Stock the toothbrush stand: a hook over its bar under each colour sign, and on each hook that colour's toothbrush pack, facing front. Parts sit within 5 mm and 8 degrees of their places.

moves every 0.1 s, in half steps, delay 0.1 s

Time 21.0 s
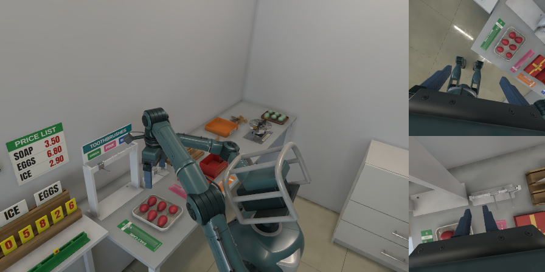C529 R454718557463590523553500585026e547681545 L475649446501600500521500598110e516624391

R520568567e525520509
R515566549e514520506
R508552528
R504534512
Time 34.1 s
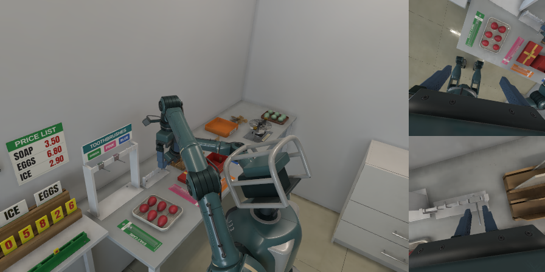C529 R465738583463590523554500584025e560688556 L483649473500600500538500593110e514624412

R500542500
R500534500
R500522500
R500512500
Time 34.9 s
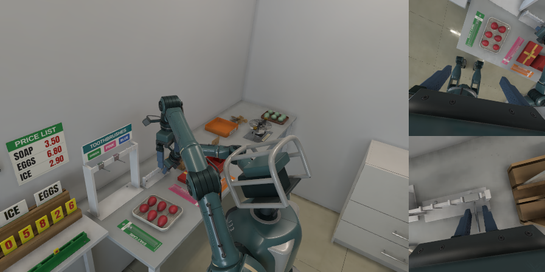C529 R465748583463590523554500584025e559692556 L483649473500600500538500593110e514624412

hold
hold
hold
hold
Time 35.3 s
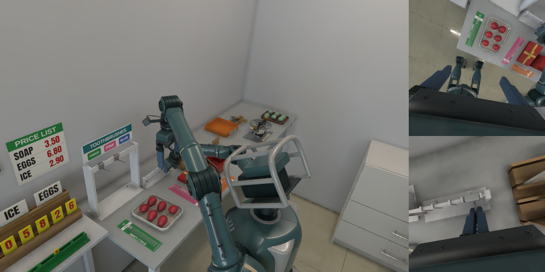C529 R465748583463590523554500584004e559692556 L483649473500600500538500593110e514624412

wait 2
R500488500
R499472498
R501456497
R502444495
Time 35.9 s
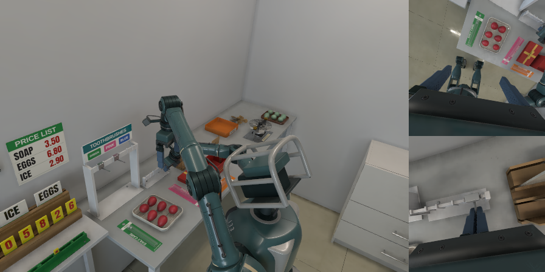C529 R465744583463590523554500584003e559691556 L483649474500600500538500593110e514624412

R502426483
R500412466
R491408450e494458497
R480408438499500498500
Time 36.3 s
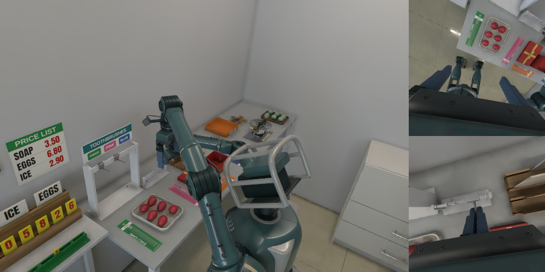C529 R465728578463590524554500584003e560686556 L483649473500600500538500593110e514624412

R474412430
R469416426
R467420425
R466420423499500498500
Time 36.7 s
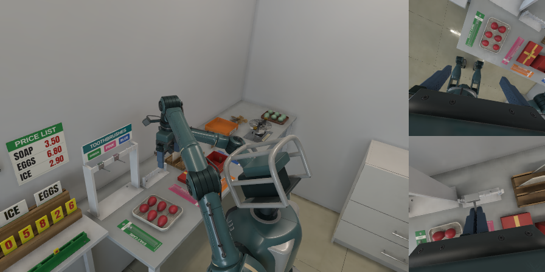C529 R460710563463590523554500584003e554678553 L483649474500600500538500593110e514624412

R463424422
R457426421
R454428423e439454446
R451430426e442450438
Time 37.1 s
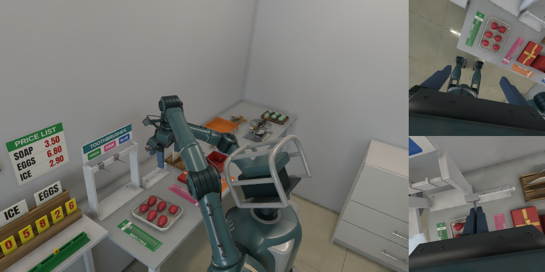C529 R451693547464591523554500584003e543670546 L483649474500600500538500593110e514624412

R448438437500500500500
R448452450
R456474474
R469490494
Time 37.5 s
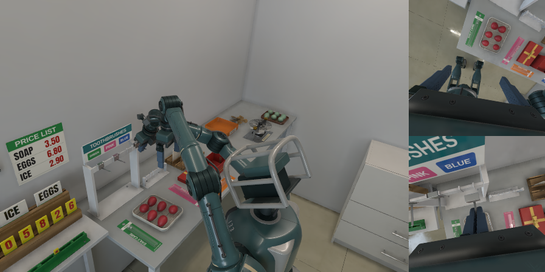C529 R441682534465591523554500584003e530661532 L483649473500600500538500593110e514624412

R486498503
R496500502
hold
hold
R495502503
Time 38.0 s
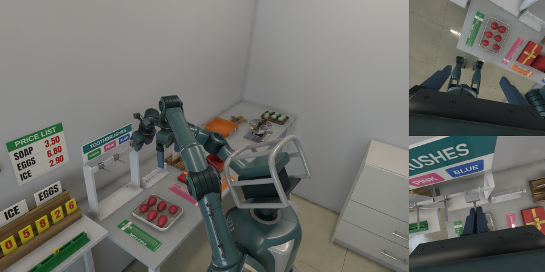C529 R438681534464591523554500584003e527660527 L483649474500600500538500593110e514624412

R489502506
R484504509
R481506510
R482514509
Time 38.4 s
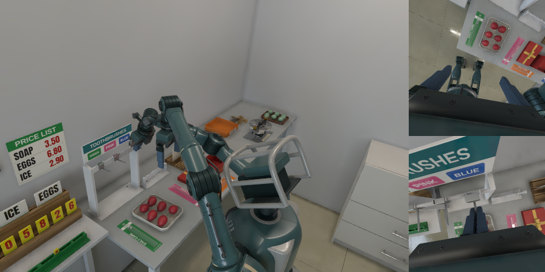C529 R436681535464591523554500584003e525660525 L483649473500600500538500593110e514624412

R488520507
R493524504
R496526502
R500528500
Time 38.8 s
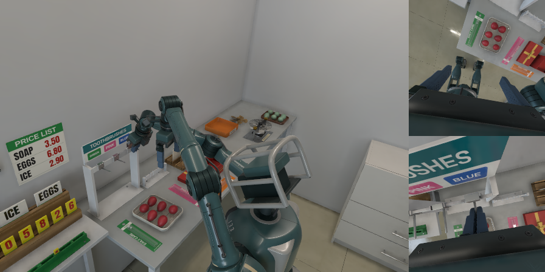C529 R433685537464591523554500584003e523662523 L483649473500600500538500593110e514624412

R501526502
R501518502
R500512500
hold
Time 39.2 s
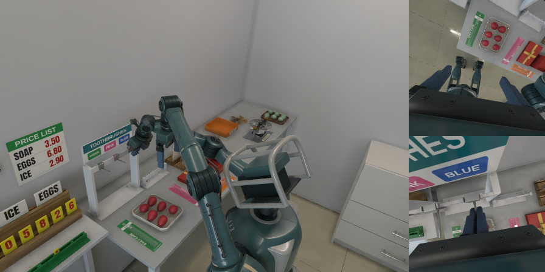C529 R433690537464591523554500584003e524665526 L483649474500600500538500593110e514624412

R500502500
hold
hold
R500500500500500500523
hold
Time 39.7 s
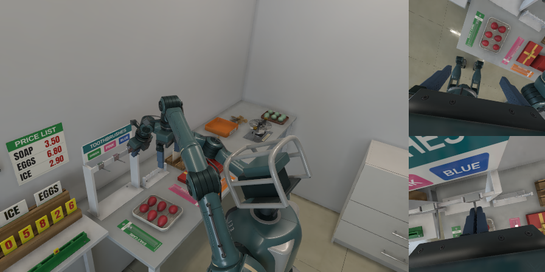C529 R433691537464591523554500584003e524666526 L483649473500600500538500593110e514624412

hold
hold
hold
hold
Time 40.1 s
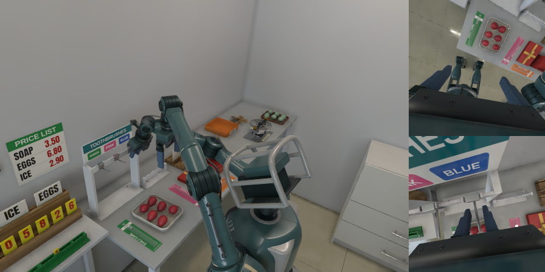C529 R433691537464591523554500584026e524666526 L483649473500600500538500593110e514624412

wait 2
R511492494 L510494497
R524482485 L522488490
R542468473 L547476482e509478466
R552468461500500500518 L565466474e503476455
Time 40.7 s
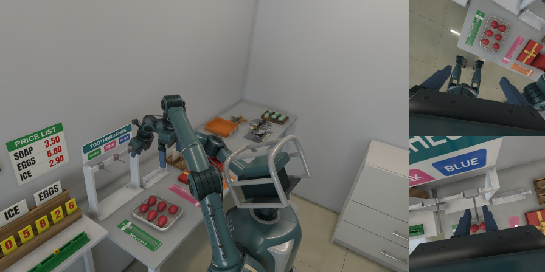C529 R437689535464590523554500584026e526665528 L486648472500600500538500593110e515623411

R545498444e530492531 L568462470e503478455
R531536427 L559468475e510482468
R515564417 L542478485
R504576414 L525486491
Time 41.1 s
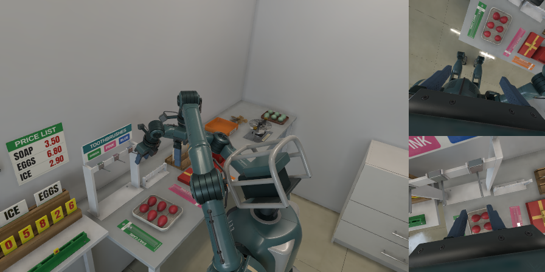C529 R445691522464590523554500584044e532664534 L499640467500600500538500592110e517618402

R498580415494500494500 L512494496
R496582416491500487500
R497582418488500482500
R498584420486500478500
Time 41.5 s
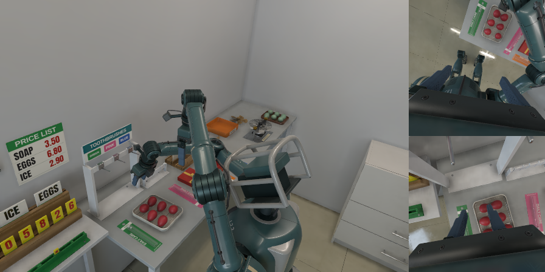C529 R445708505470593520554500584044e526671531 L502639466500600500538500592110e518617401

R497586422485500476500
R497588427485498476500e462540450
R498590433483498477500e464540449
R499592439483500477500
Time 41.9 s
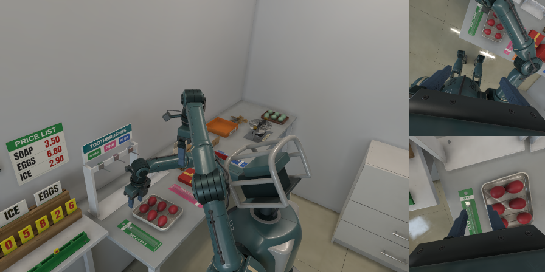C529 R444726489486599509554500584044e518679521 L502639466500600500538500592110e518617401

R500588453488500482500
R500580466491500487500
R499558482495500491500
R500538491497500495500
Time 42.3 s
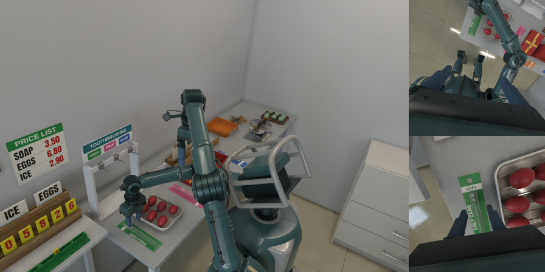C529 R444744479499600501554500584044e513689512 L502639466500600500538500592110e518617401

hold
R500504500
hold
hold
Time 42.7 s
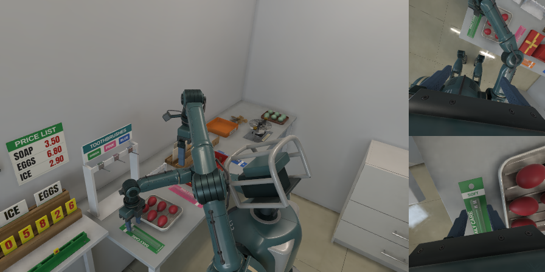C529 R444747479500600500554500584044e512692510 L502639466500600500538500592110e518617401

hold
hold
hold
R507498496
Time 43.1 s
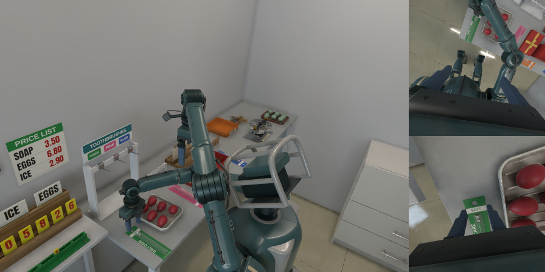C529 R444747479500600500554500584044e512692510 L502639466500600500538500592110e518617401

R513496491
R525494482
R534494475
R539498470500502500500e509498520
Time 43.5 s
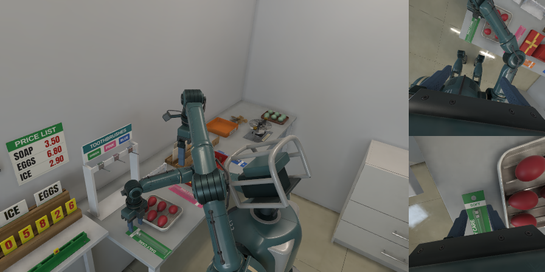C529 R448746476500600500554500584044e513691512 L502639466500600500538500592110e518617401

R537506471e506496515
R527508479e502500508
R520508487
hold
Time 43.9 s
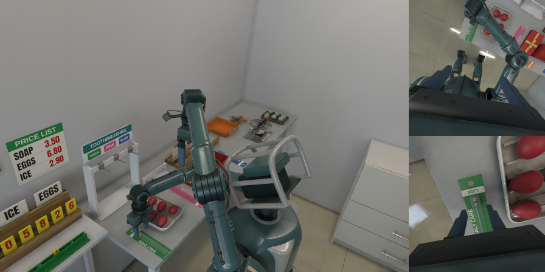C529 R454747471500600500555500584044e514691515 L502639466500600500538500593110e518617401

hold
R499500498
hold
hold
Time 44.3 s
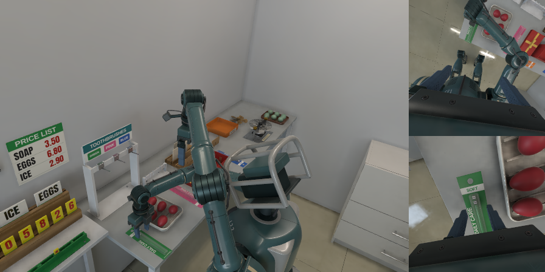C529 R455747470500600500555500584044e515692516 L502639466500600500538500592110e518618401

hold
R502506499500500500490
R502514499
R502522499
R500526500
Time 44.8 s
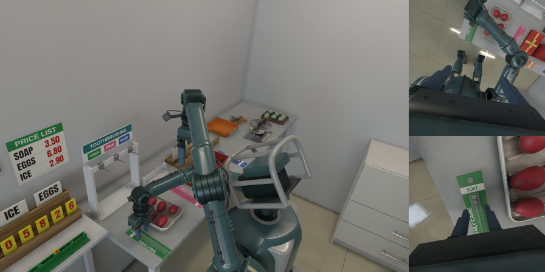C529 R455749470500600500555500584034e515692516 L502639466500600500538500592110e518618401

R500524500
R500518500
R500510500
hold
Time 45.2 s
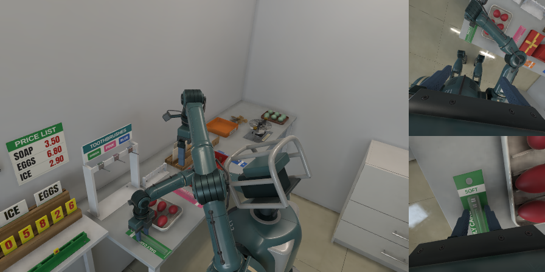C529 R455754470500600500555500584034e515695516 L502639466500600500538500592110e518618401

hold
R500500500497500499487
hold
R500500500500500500500
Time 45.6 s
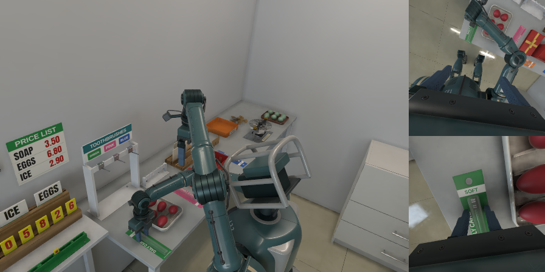C529 R455754470500600500555500584032e515695516 L502639466500600500538500592110e518618401

hold
hold
R500500500500500500497
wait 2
R500492500 L499500489
R500476500 L497500474
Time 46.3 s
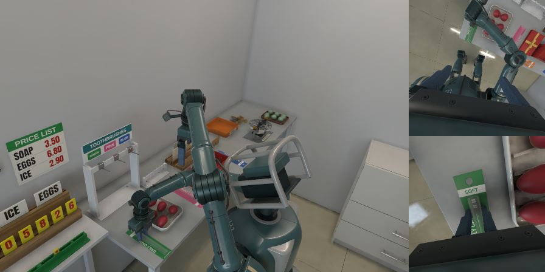C529 R455754470500600500555500584023e515695516 L502639466500600500538500592110e518618401

R498438501 L492500447
R498404501 L490500426
R498390501e496442497 L488500409
R497390504501500502500e500438496 L487498405e479496402
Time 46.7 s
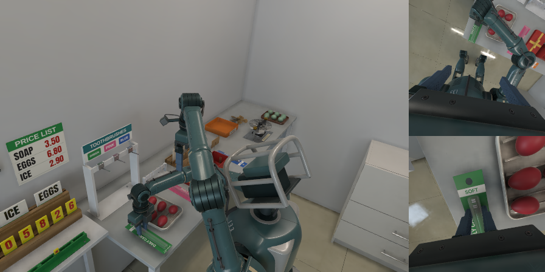C529 R455742470500600499555500584023e515690516 L500639456500600500538500592110e517615390

R492394506509500513500e504438498 L487500405e479504407
R487402509519500526500e508438502 L487500407499500498500e477512415
R483412511525500539500 L489500420e476516426
R480420513530500547500 L491500432
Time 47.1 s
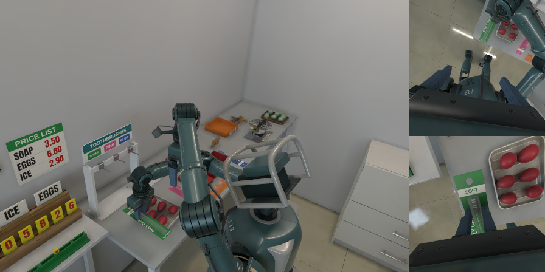C529 R454720471491599506555500584023e515677516 L498639436500600500538500592110e513615369

R479428516532500551500 L493500454
R480430513534500550500 L497500472
R480432513534500550500 L499500489
R478434514535500552500
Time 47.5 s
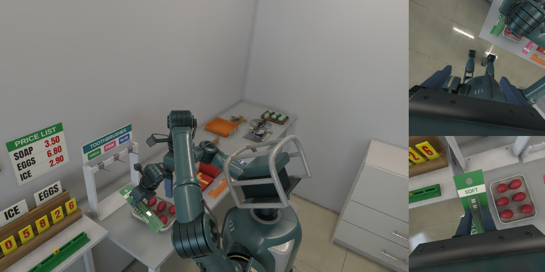C529 R449704474457586528554500584023e519666518 L496639426500600500538500592110e510618360

R477434517533500553500
R477432517532498551500 L500500500
R475432518534500550500
R472432520535500552500
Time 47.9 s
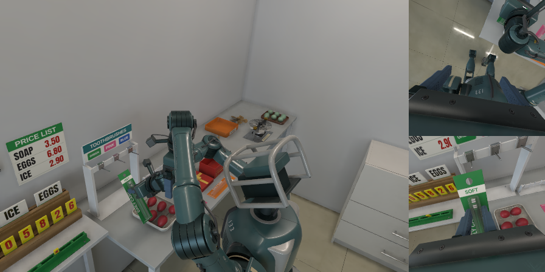C529 R445690478430555545554500584023e521659518 L496639425500600500538500592110e510618360

R462442527535500552500e504480491
R453458534531500549500
R447496537527500542500
R446538538521500532500
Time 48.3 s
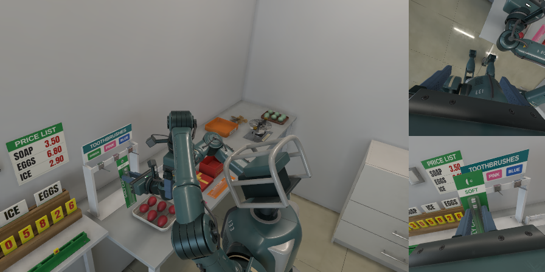C529 R437678483417514554554500584023e522655516 L496639425500600500538500592110e510618360

R449572536512500518500
R458588532
R468588524
R475578518
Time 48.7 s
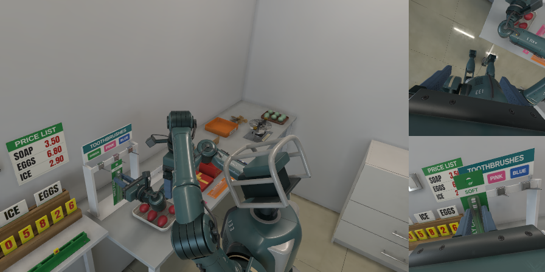C529 R426690491416496554554500584023e517666515 L496639425500600500538500592110e510618359

R485556510
R492534506
R496514502
R498504501
